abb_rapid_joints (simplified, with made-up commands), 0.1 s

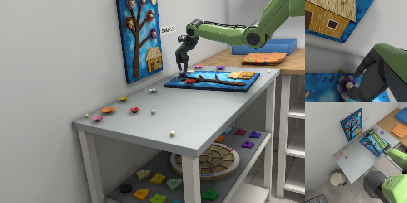R joints 34 19 66 -68 27, 652 -369 59, 0 0 -100, 84 -54 0, 14, tips 15 26 124, 15 66 125, 7 44 71, -10 40 63. Torso joints 733. Base. Camera 24 913 379, 51 -80 -32, -85 -51 -10
MoveAbsJ [34.3,18.9,65.9,-67.7,26.7], v10, fine, tool0;
g_MoveTo 13.5;
Set_thumb [14.7,26.1,124.0];
Set_index [15.1,65.6,125.4];
Set_middle [6.7,43.6,70.6];
Set_ring [-10.0,39.9,63.4];
Set_torso [732.7];
Set_base [0.0,0.0,0.0];

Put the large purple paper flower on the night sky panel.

MoveAbsJ [35.7,21.0,65.7,-69.9,29.3], v150, fine, tool0;
g_MoveTo 13.3;
Set_thumb [14.7,26.1,125.0];
Set_index [15.1,67.6,125.3];
Set_middle [6.7,43.6,72.5];
Set_ring [-10.0,39.9,65.2];
